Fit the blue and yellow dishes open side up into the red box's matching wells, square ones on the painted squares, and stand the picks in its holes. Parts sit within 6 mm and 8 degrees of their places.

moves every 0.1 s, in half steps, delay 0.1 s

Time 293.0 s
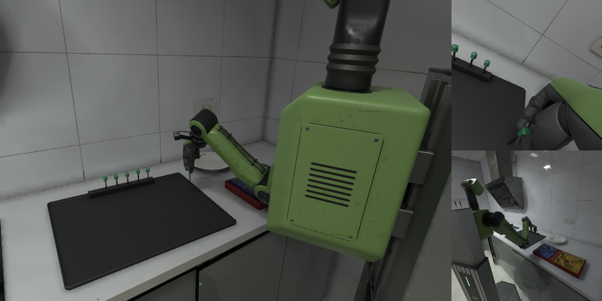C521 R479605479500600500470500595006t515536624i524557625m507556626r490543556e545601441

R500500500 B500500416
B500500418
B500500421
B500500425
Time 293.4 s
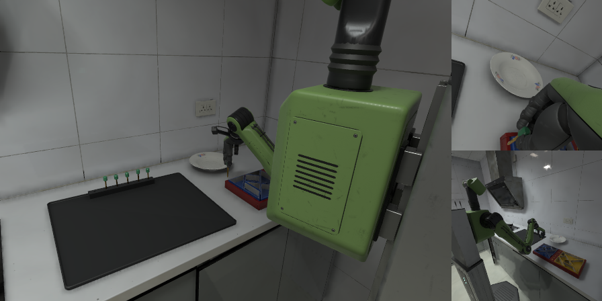C521 R518605495500600500497500600006t515536624i524557625m507556626r490543556e573601440

B500500429
B500500435
B500500441
B500500446
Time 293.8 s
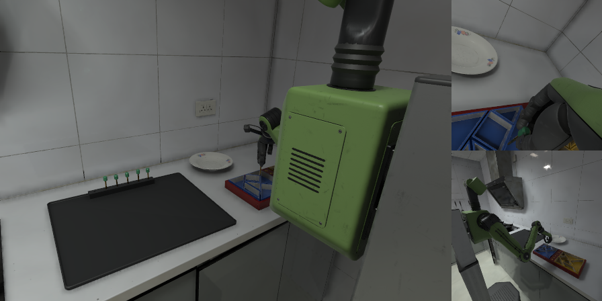C521 R545605499500600500515500599006t515536624i524557625m507556626r490543556e587601436

B500500452
Rt502509497 B500500459
R498500501 B500500466
B500500473
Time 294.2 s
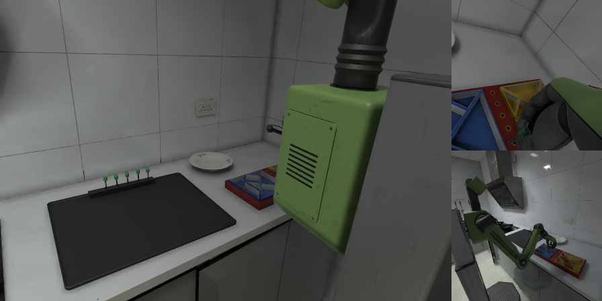C521 R567605499500600500528500596006t515536624i524557625m507556626r490543556e600601431

B500500481
B500500489
R497498499500498500500
hold
